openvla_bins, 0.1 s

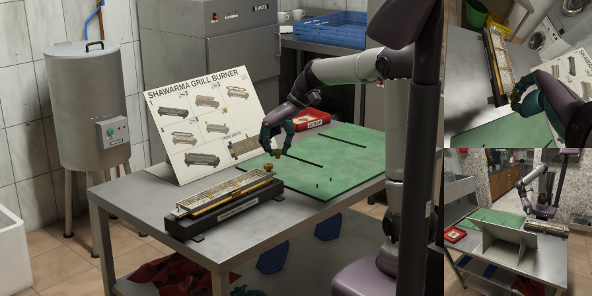R 153 6 1676, 5 93 37, -100 6 -2, 18, tips 15 30 124, 24 63 126, 7 63 125, -10 43 56, -22 42 51. Base. Camera 751, -5 -93 -36

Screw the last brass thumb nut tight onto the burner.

113 133 118 127 106 119 9 128 128 128 128 128 128 128 128 128 128 128 128 128 128 128 128 128 128
